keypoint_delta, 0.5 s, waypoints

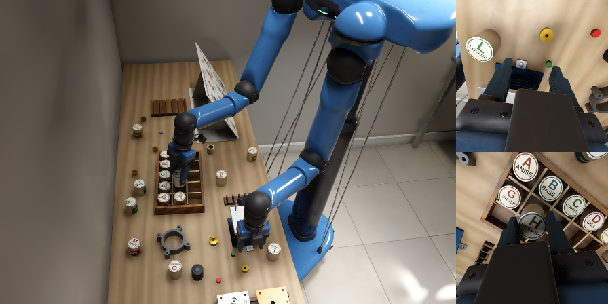R -131 1048 924, -13 98 -15, -77 0 64, 42. L 126 1083 652, 0 100 0, -98 0 -22, 59. Base. Camera 2017, 3 71 71, 100 -5 0

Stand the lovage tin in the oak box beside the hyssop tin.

R500500500493499506507499494 L584502515506501484497500511
